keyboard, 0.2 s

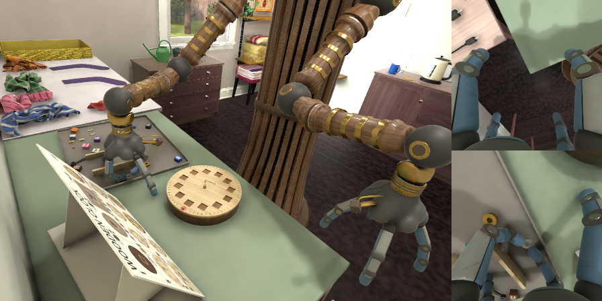R -282 598 702, 0 100 0, -58 0 -81, 16, tips 0 -18 163, 131 0 168, 0 18 163, -136 0 165. L 411 496 407, 0 100 0, -87 0 50, 195, tips 0 110 179, 110 0 179, 0 -110 179, -110 0 179. Base. Camera 603, 6 54 84, 99 -10 0

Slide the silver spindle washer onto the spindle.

R> d1 r3 x15 index -1 0 1 ring 1 0 1
